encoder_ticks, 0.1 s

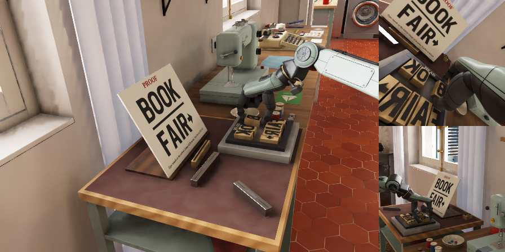R joints 46 -8 107 21 -56 -40, 454 -277 51, 12 -17 -98, 96 -22 16, 32, tips 19 19 149, 19 87 150, 8 54 76, -13 51 68. Torso joints 740. Base. Camera 452 657 484, 20 -88 -44, -98 -19 -6
2571,1953,3262,2291,1406,1588,32,19,19,149,19,87,150,8,54,76,-13,51,68,740,0,0,2048

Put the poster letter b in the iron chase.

2571,1954,3260,2289,1404,1590,41,19,14,149,19,97,150,8,53,82,-14,49,73,740,0,0,2048
